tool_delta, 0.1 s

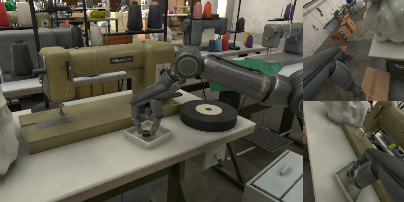R -12 369 678, 0 100 0, -96 0 29, 10, tips 18 35 148, 18 74 150, 8 53 77, -12 49 69, -26 49 62. L -341 176 110, 0 100 0, 98 0 -21, 114, tips 18 13 147, 25 -124 148, 5 -124 149, -15 -125 145, -33 -123 122. Camera 403, 1 37 93, 100 -1 0

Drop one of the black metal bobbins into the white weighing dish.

R500500510500501500490t500509498i501491498m500500500r500500500l500500500 L500500500500500500500
